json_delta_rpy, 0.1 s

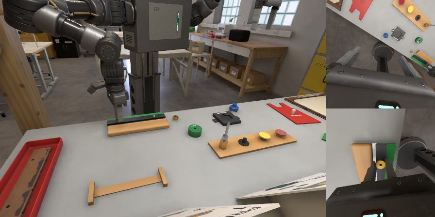R 349 -391 39, 0 0 -100, -100 10 0, 25. L 545 185 385, 0 0 -100, 0 -100 0, 110. Camera 930 -589 414, -70 52 -49, 58 81 3

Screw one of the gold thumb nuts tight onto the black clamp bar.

{"right": {"position": {"x": 0.0, "y": -0.9, "z": -0.1}, "rotation": {"roll": 0.0, "pitch": 0.0, "yaw": -11.5}, "grip": 0.00}}
